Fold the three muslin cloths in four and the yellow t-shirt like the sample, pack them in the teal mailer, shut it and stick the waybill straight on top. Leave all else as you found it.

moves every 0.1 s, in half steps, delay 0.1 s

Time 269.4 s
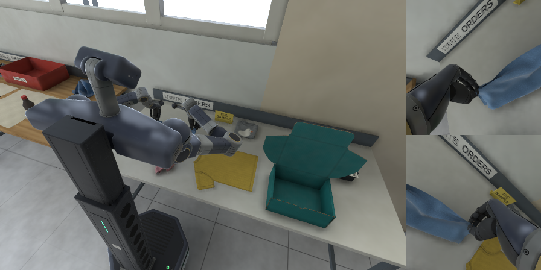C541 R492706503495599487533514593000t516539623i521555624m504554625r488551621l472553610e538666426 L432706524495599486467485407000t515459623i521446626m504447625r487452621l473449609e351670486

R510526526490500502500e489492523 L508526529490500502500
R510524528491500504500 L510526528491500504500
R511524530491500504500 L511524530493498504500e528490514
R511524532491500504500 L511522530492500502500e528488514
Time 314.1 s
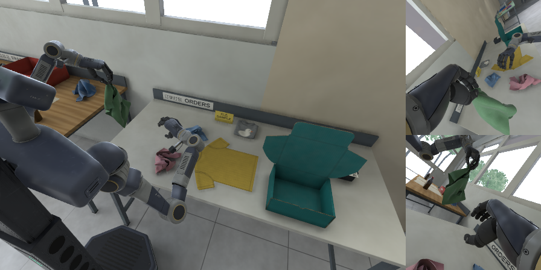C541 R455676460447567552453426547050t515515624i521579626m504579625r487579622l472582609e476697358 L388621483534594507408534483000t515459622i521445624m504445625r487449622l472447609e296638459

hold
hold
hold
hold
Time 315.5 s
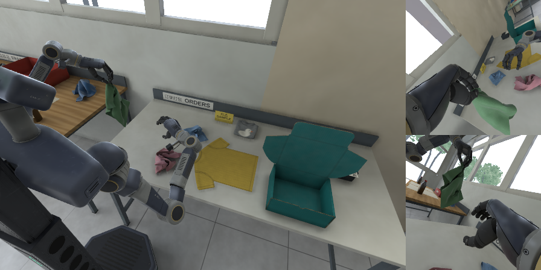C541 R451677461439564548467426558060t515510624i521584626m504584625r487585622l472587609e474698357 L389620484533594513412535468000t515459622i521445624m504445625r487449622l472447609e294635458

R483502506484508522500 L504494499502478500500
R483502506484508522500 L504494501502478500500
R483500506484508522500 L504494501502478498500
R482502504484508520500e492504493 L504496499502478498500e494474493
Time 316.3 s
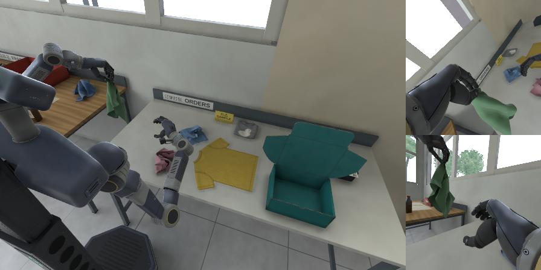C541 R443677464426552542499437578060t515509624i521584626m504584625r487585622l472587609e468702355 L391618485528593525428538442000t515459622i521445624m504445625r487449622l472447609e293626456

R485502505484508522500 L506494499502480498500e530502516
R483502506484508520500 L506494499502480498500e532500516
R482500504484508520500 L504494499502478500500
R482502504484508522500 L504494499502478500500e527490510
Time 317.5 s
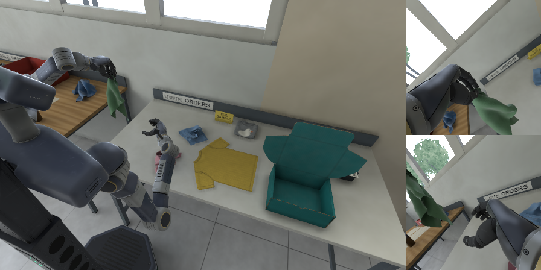C541 R431679468413527542537479590060t515509624i521584626m504584625r487585622l472587609e459706353 L394615487515591538465541416000t515459622i521445624m504445625r487449622l472447609e312619462

R482502504484508522500 L504494499502478500500e534488505
R482502502485508518500 L504494499500480500500
R484502501487506515500 L504496501500484500500
R488500501490504512500 L502496500502488500500
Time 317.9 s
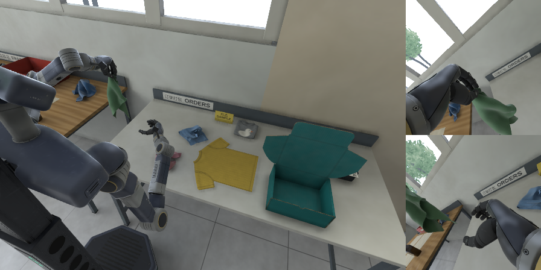C541 R428679469413520544544494590060t515509624i521584626m504584625r487585622l472587609e457708353 L395614488510591540477542412000t515459622i521445624m504445625r487449622l472447609e317617463

R492500500494504510500 L500496498502492500500
L500498498
L500500498500498500500
hold
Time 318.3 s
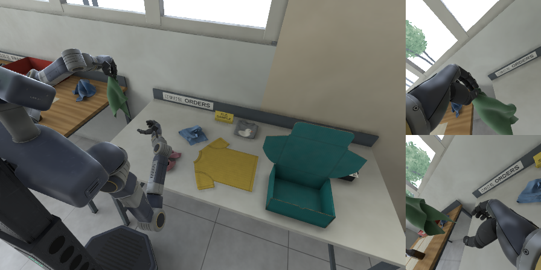C541 R427679470412517545546500589060t515509624i521584626m504584625r487585622l472587609e454709354 L395614488508591542482542411000t515459622i521445624m504445625r487449622l472447609e320615463

hold
hold
R495500503500502500500t500506500i500495500m500495500r500495500l500495500
R487500507502506502500
R480500511503508505500m500495500r500495500l500495500
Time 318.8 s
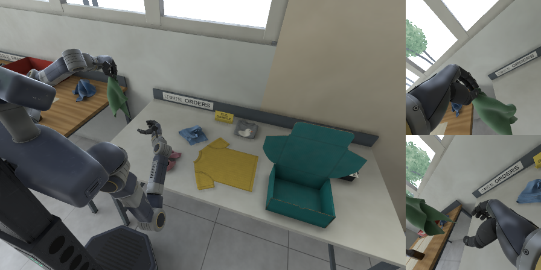C541 R426679470413517546547500588055t515512624i521582626m504582625r487583622l472584609e453709354 L395614488508591542482542411000t515459622i521445624m504445625r487449622l472447609e320615463

R475500516503510505500t500501500i500499500m500500501r500496500l500497500
R472500521503514505500t500505500i500497500m500499500
R468502523506516507500t500502500i500498500m500498500
R466502524506518509500t500503500i500498500
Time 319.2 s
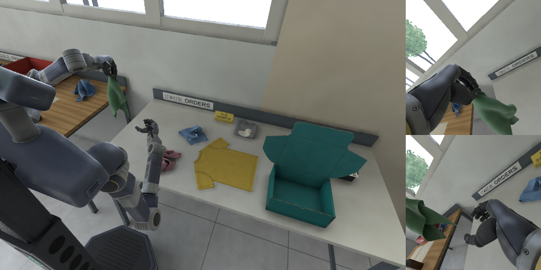C541 R421679475417512554555500584047t515516624i521578626m504579626r487578622l472580609e446711356 L395614488508591542482542411000t515459622i521445624m504445625r487449622l472447609e320615463

R464502524506518509500t500499500
R464500522506516507500
R466500522503512505500t500499500
R468500523503508503500
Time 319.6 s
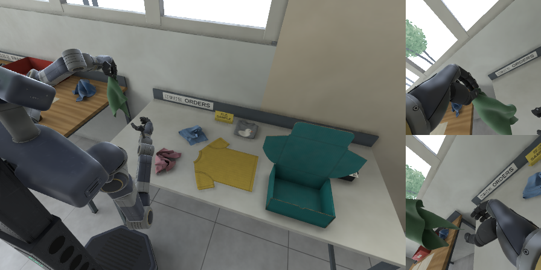C541 R413679481424505564564500577046t515517624i521577626m504577625r487578622l472580609e441712358 L395614488508591542482542411000t515459622i521445624m504445625r487449622l472447609e320615463

R469500525
R469498525
R469498525
R470498523
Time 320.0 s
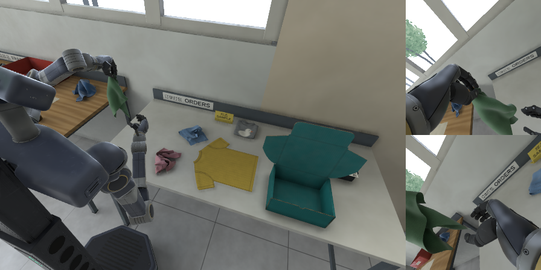C541 R406679487425503566566500575046t515517624i521577626m504577625r487578622l472580609e442712365 L395614488508591542482542411000t515459622i521445624m504445625r487449622l472447609e320615463

R475498518
R482500512
R488500509
hold
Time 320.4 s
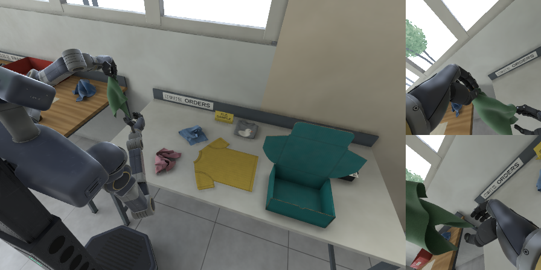C541 R402680491425503566566500575046t515517624i521577626m504577625r487578622l472580609e442711369 L395614488508591542482542411000t515459622i521445624m504445625r487449622l472447609e320615463

R498498500
hold
hold
hold
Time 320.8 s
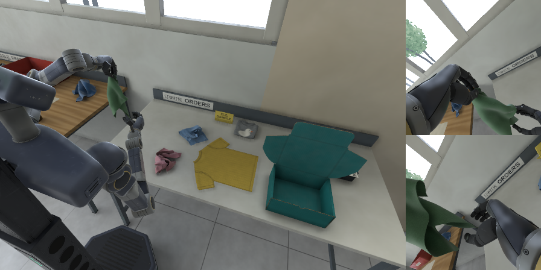C541 R401679492425503566566500575046t515517624i521577626m504577625r487578622l472580609e442711370 L395614488508591542482542411000t515459622i521445624m504445625r487449622l472447609e320615463

hold
R501500496
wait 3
Rt500508500i500491500m500492500r500491500l500492500
Rt500512500i500488500m500488500r500488500l500488500
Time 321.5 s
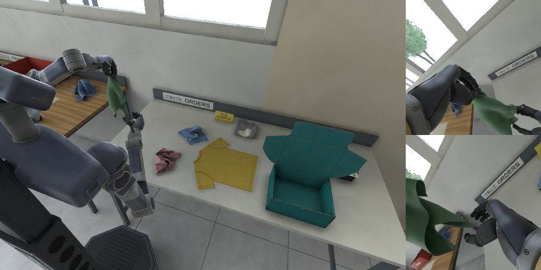C541 R401680492425503566566500575046t515517624i521577626m504577625r487577622l472580609e442711370 L395614488508591542482542411000t515459622i521445624m504445625r487449622l472447609e320615463

Rt500512500i500487500m500488500r500488500l500489500
Rt500511500i500494500m500489500r500494500l500490500
Rt500503500i500494500m500495500r500494500l500495500
Rt500503500m500496500l500496500
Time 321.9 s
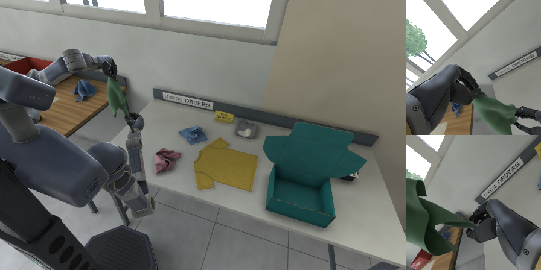C541 R401679492425503566566500575017t515531624i521563626m504562626r487564622l472565609e442711370 L395614488508591542482542411000t515459622i521445624m504445625r487449622l472447609e320615463

Ri500497499
Rt501506498i500496498m500497499
Rt500501500i500499500m500499500
Rt500501500i500501501
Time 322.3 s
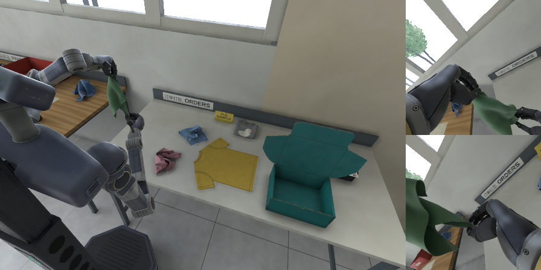C541 R401679492425503566566500575011t515534624i521559625m504559625r487561622l472563609e442711370 L395614488508591542482542411000t515459622i521445624m504445625r487449622l472447609e320615463

Rm500501500
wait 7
Rt500505500i500494499m500496500r500494500l500494500
hold
Ri500494500m500496500r500494500l501494500
Rt500504500i500496500m500495500r500494500l501494500
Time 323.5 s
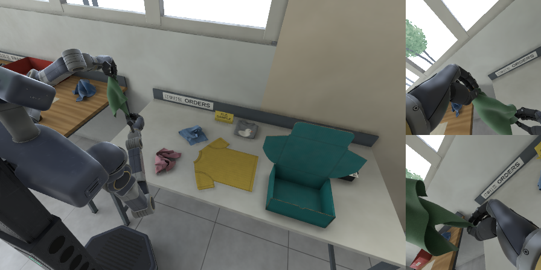C541 R401679492425503566566500575006t515536624i521556625m504558625r487557622l472559609e442711370 L395614488508591542482542411000t515459622i521445624m504445625r487449622l472447609e320615463

Rt500504500i500496500r500494500l500494500
Ri500495500m500495500r500494500l500494500
Rt500505500i500495499m500495500r500495499l500495500
Rt500506500i500493499m500495500
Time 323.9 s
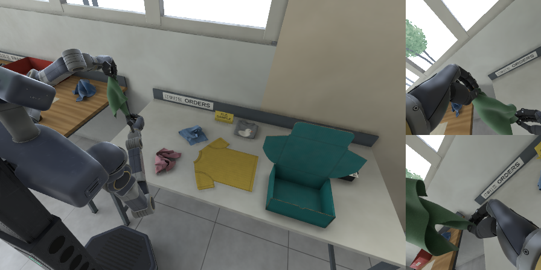C541 R401679492425503566566500575000t515539625i521553626m504552625r487549622l472552610e442711370 L395614488508591542482542411000t515459622i521445624m504445625r487449622l472447609e320615463

Rt500507499m500495500
Rt500506498i500495498m500499499
Rt501512496i499492497m500497498
Rt501515495i499492497m500497498
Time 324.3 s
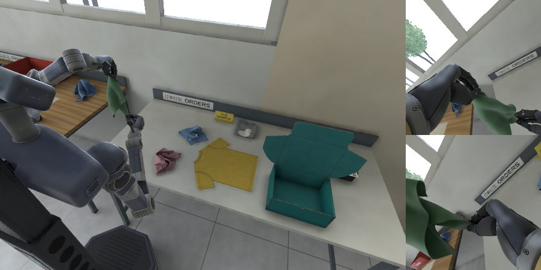C541 R401679492425503566566500575000t515538626i521551626m504550626r487547621l472549610e442711370 L395614488508591542482542411000t515459622i521445624m504445625r487449622l472447609e320615463

hold
hold
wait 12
R509496496500498498500 L498500498500502498500
R519492492497496495500 L496502499499502496500
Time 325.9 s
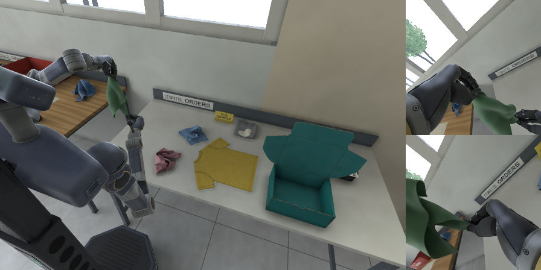C541 R401680492425503566566500575000t515538626i521550625m504549625r487547621l472549610e442711370 L395614488508591542482542411000t515459622i521445624m504445625r487449622l472447609e320615463

R528486488496496493500 L494504499499504496500
R535480484497494488500e541490501 L492506500499506494500
R541476481495492487500e554484503 L490508500498506492500
R545474480495492485500e561480505 L488510501498506492500
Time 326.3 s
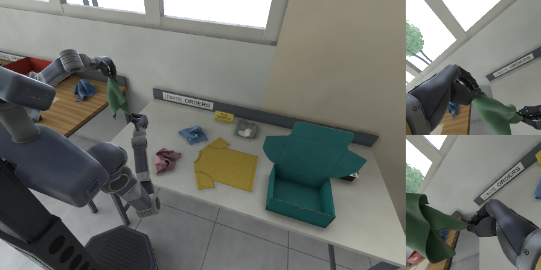C541 R408677489423510563563497578000t515539626i521550625m504549625r487547621l472549610e447710370 L394615489513591540481542411000t515459622i521445624m504445625r487449622l472447609e317618463

R545470480494492483500 L488510501498506492500
R543468482494492483500 L488510501498506492500
R537466484494490483500 L488510503498506492500
R533464484494490483500 L486510503498508492500
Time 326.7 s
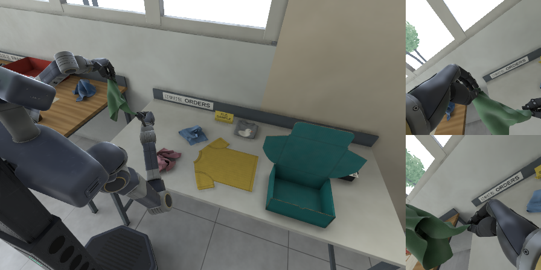C541 R419670485421524557557493582000t515539626i521550626m504549625r487547621l472549610e464703371 L391618490521590538479542412000t515459622i521445624m504445625r487449622l472447609e311625463

R530462485495492485500 L486510501496508491500
R524462489495492485500 L488510501496506491500
R518460490498494482500e551454519 L488510501498506492500
R518458490502496481500e545456517 L488510501498508492500
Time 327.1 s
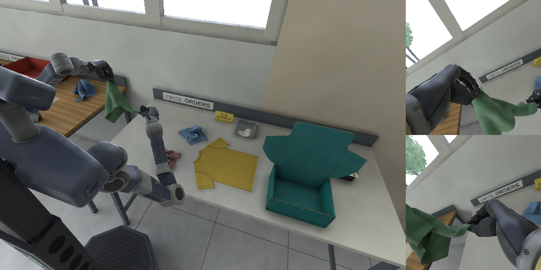C541 R424663482422535551551490585000t515539626i521550626m504549625r487547621l472549610e473697374 L389620490528589535477541412000t515459622i521445624m504445625r487449622l472447609e307631463

R516456490504496481500e540458516 L486510501498508492500
R514454491504496483500e536458517 L486510503498506492500
R514454491502496483500 L486510503498506492500
R514452491502496481500t501514496 L488510501498508490500
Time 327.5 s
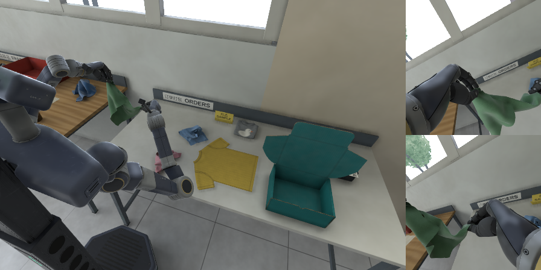C541 R428654481426544550547481586000t515539626i521550626m504549625r487547621l472549610e482687377 L387623491535588532475542413000t515459622i521445624m504445625r487449622l472447609e302638462

R512448491504496481500 L488510501498506490500
R510446492504496483500 L488510503498506492500
R508444492502496483500e529442518 L486510503498508492500
R507442494504496481500e527436521 L486510501498508492500
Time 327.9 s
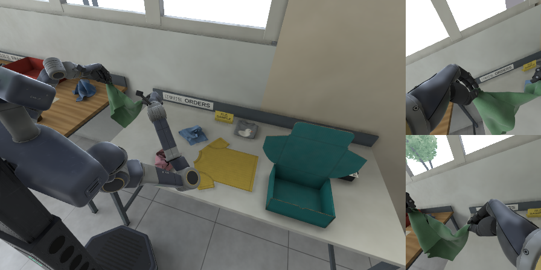C541 R431643479431553549541473587000t515540626i521551626m504549626r487547621l472549610e489676381 L385625492542586528473542413000t515459622i521445624m504445625r487449622l472447609e299646460

R505440495504496481500e525438519 L488510501498506492500
R503442493502496483500e517442521 L488510503498506492500
R503444495503498485500e514444517 L488508503498506492500
R501450496503498485500 L490508500498506492500
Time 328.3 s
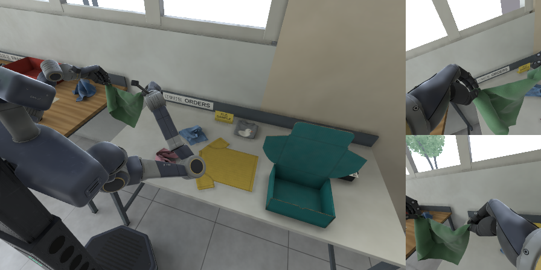C541 R432631478438561548535466588000t515540626i521551626m504549626r487547621l472549610e494663386 L382627493549584525471542414000t515459622i521445624m504445625r487449622l472447609e296653457

R499462496502498489500 L492506500499504494500
R499474496503498493500
R500486498 L498500498
hold
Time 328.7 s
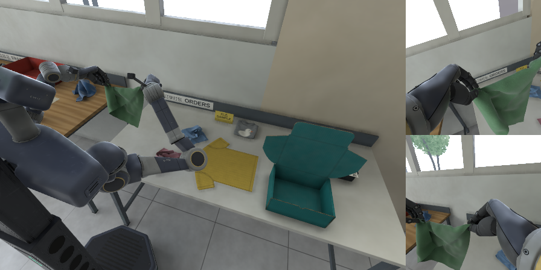C541 R432624478442565549531462587000t515540626i521551626m504549626r487547621l472549610e496653388 L381628493552582523470543415000t515459622i521445624m504445625r487449622l472447609e294657455

hold
hold
hold
hold
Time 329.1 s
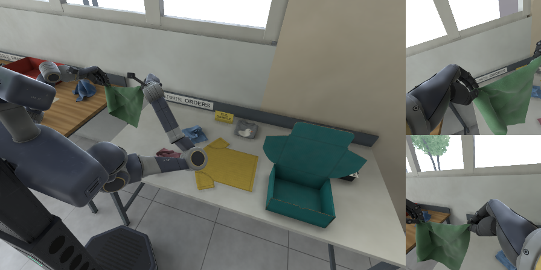C541 R432624478442565549531462587000t515540626i521551626m504549626r487547621l472549610e496653388 L381629493552582523470542414000t515459622i521445624m504445625r487449622l472447609e294658455

L501500496
hold
hold
hold
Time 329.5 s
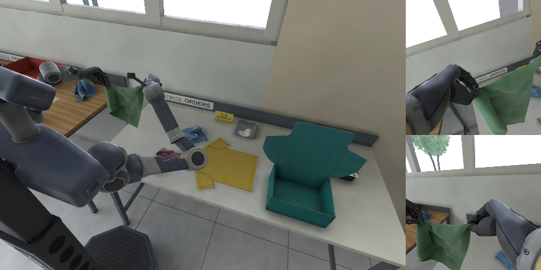C541 R432624478442565549531462587000t515540626i521551626m504549626r487547621l472549610e496653388 L381629493552582523470542414000t515459622i521445624m504445625r487449622l472447609e294658455

hold
hold
R498496498500500498500 L502506498497502497500t501500500i499500500m500499500r500497500l500498501
R496492499499502494500 L505514495494504493500t500510502i500490502m500489501r500489501l498489502
R490486500496504493500 L509522494490504492500t500522502i500479502m500479501r500477501l498480501
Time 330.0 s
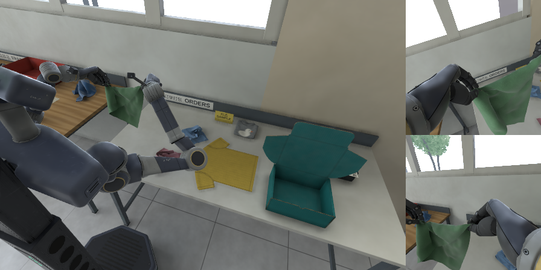C541 R432623478443566549531462587000t515540626i521551626m504549626r487547621l472549610e496652389 L382630493554582521470542414000t515459623i521445624m504445625r487448622l472445610e295660454

R488482501496504491500 L511530495487506488500t500525502i500482501m500482500r500475500l500479500e504534489
R486480501498504490500 L513534495487506487500i500484499m500487499r500483499e503540485
R486480501498504490500 L513534495489506486500i500492499m500493499r500491499l501491499
R486480501495504489500 L515534493489508488500m500495500l501494499
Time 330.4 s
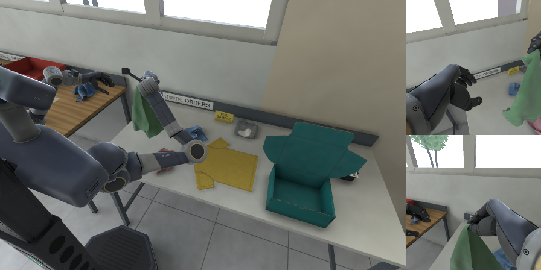C541 R430621479448570549531462587000t515540626i521551626m504549626r487547621l472549610e496646392 L384636492560579512470537412042t515482625i521426626m504425625r487424622l471424610e295666452

R488480501496504491500 L515534493487506488500
R490484500498504492500 L511526495490504490500
R494488499499502494500 L507516496494504493500
L503508497497502497500
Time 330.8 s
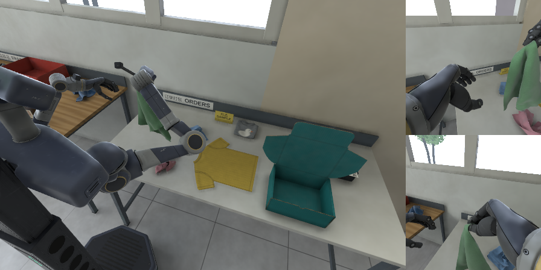C541 R428617480455575548531462587000t515540626i521551626m504549626r487547621l472549610e494638396 L387643491567574503469532410050t515486625i521421625m504421625r487420622l472419610e297675449

hold
R499498496
hold
hold
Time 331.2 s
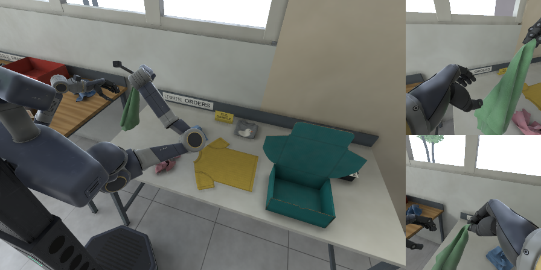C541 R428616480456576548530463588000t515540626i521551626m504549626r487547621l472549610e494636396 L388644491568573501469531410050t515486625i521421625m504421625r487420622l472419609e298676448

hold
L491504498497500497500
L483510498492500493500
L473516500490502490500
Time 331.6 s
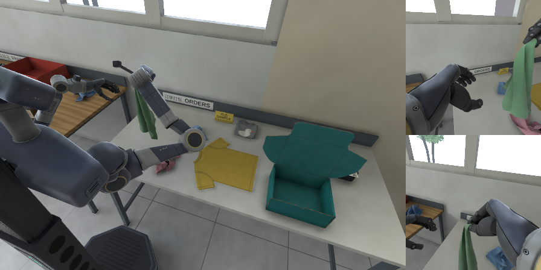C541 R428616480456576548530463588000t515540626i521551626m504549626r487547621l472549610e494636396 L387645491570572500469530410050t515486625i521421625m504421625r487420622l472419609e297678446

L466522501487502487500
L461528500484502483500
L465532499482502482500
R500500498 L474534495480502482500
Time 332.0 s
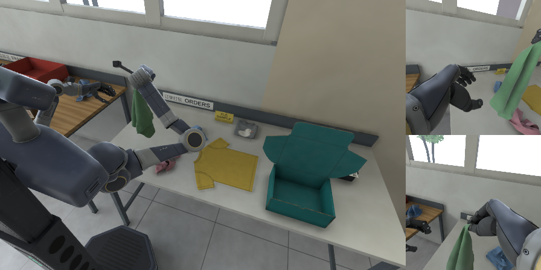C541 R427616480456576548530463588000t515540626i521551626m504549626r487547621l472549610e494636396 L380650491577563491471523407050t515486625i521421625m504421625r487420622l472419609e297688437

L484536493482502482500e507538456
L490538492483500479500
L494538491483498479500
L495536489485496479500
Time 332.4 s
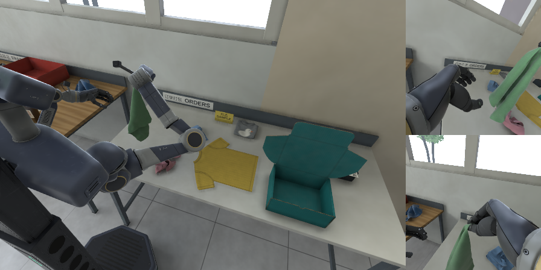C541 R427616480456576548530463588000t515540626i521551626m504549626r487547621l472549610e494636396 L377658490586549483473514405050t515486625i521421625m504421625r487420622l472419609e300697427

L496536491485496479500
L496538491483496477500
L496538491483496477500
L496534493486496481500
